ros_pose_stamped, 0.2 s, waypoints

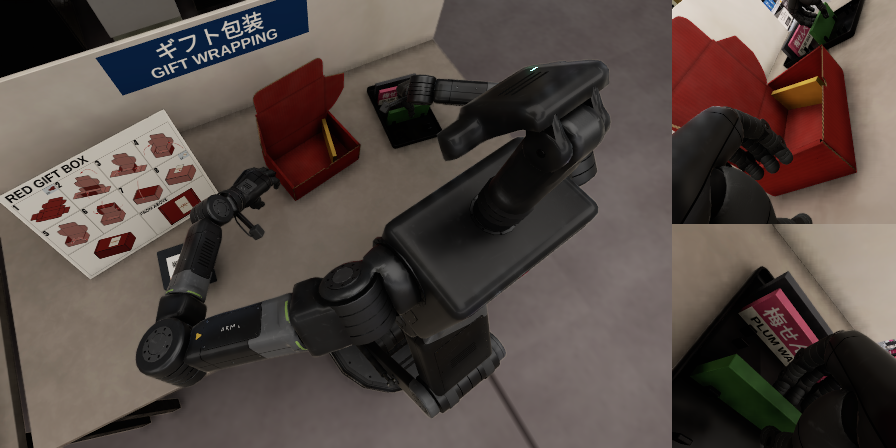R 471 -348 838, -13 -25 -96, 95 -29 -5, 25, tips 15 27 124, 21 67 125, 4 67 125, -12 68 122, -27 69 109. L 428 192 905, 18 -24 -95, -33 90 -29, 45, tips 15 -17 124, 21 -77 125, 4 -77 125, -13 -78 122, -27 -79 109. Base. Camera -60 317 1818, 31 -23 -92, -57 -82 1
right_pose: {position: {x: 0.4707, y: -0.3484, z: 0.8383}, orientation: {x: 0.794, y: 0.591, z: -0.128, w: 0.062}}
right_gripper: {position: 0.0253}
right_thumb: {thumb_x: 0.0147, thumb_y: 0.0266, thumb_z: 0.1241}
right_index: {index_x: 0.0213, index_y: 0.0668, index_z: 0.1250}
right_middle: {middle_x: 0.0043, middle_y: 0.0669, middle_z: 0.1254}
right_ring: {ring_x: -0.0123, ring_y: 0.0679, ring_z: 0.1219}
right_little: {little_x: -0.0273, little_y: 0.0694, little_z: 0.1092}
left_pose: {position: {x: 0.4277, y: 0.1923, z: 0.9050}, orientation: {x: -0.181, y: 0.972, z: -0.137, w: 0.065}}
left_gripper: {position: 0.0453}
left_thumb: {thumb_x: 0.0149, thumb_y: -0.0167, thumb_z: 0.1242}
left_index: {index_x: 0.0209, index_y: -0.0769, index_z: 0.1253}
left_middle: {middle_x: 0.0039, middle_y: -0.0771, middle_z: 0.1254}
left_ring: {ring_x: -0.0130, ring_y: -0.0779, ring_z: 0.1218}
left_little: {little_x: -0.0275, little_y: -0.0790, little_z: 0.1088}
base: {forward: 0.0000, left: 0.0000, turn_left: 0.000}

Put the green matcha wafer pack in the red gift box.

right_pose: {position: {x: 0.4707, y: -0.3485, z: 0.8387}, orientation: {x: 0.794, y: 0.591, z: -0.128, w: 0.062}}
right_gripper: {position: 0.0173}
right_thumb: {thumb_x: 0.0147, thumb_y: 0.0316, thumb_z: 0.1242}
right_index: {index_x: 0.0213, index_y: 0.0628, index_z: 0.1250}
right_middle: {middle_x: 0.0043, middle_y: 0.0619, middle_z: 0.1254}
right_ring: {ring_x: -0.0123, ring_y: 0.0619, ring_z: 0.1219}
right_little: {little_x: -0.0273, little_y: 0.0644, little_z: 0.1092}
left_pose: {position: {x: 0.4276, y: 0.1923, z: 0.9051}, orientation: {x: -0.181, y: 0.972, z: -0.137, w: 0.065}}
left_gripper: {position: 0.0457}
left_thumb: {thumb_x: 0.0150, thumb_y: -0.0164, thumb_z: 0.1242}
left_index: {index_x: 0.0209, index_y: -0.0774, index_z: 0.1253}
left_middle: {middle_x: 0.0039, middle_y: -0.0776, middle_z: 0.1254}
left_ring: {ring_x: -0.0130, ring_y: -0.0781, ring_z: 0.1218}
left_little: {little_x: -0.0275, little_y: -0.0792, little_z: 0.1088}
